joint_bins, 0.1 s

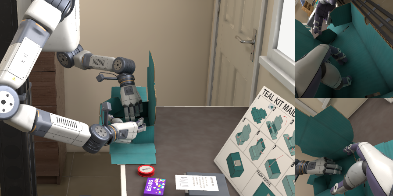R joints -33 39 -15 106 140 -33 -29, 299 -132 94, -2 100 -8, 98 0 -18, 96, tips 15 -11 123, 24 105 124, 7 105 125, -10 40 66, -21 39 60. L joints -3 25 -40 115 38 -62 -46, 322 27 18, 15 -2 -99, -9 100 -3, 39, tips 14 -20 124, 24 -74 125, 6 -74 125, -10 -41 65, -21 -40 58. Torso joints 768. Base. Camera 240 -1583 720, 9 93 -35, 100 -8 3

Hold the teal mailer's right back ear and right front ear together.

129 123 131 123 130 120 115 255 128 129 128 128 126 129 128 127 128 128 128 128 128 128 128 128 128 128 128 128 127 128 102 128 128 128 128 128 128 128 128 128 128 128 128 128 128 128 127 128 128 128
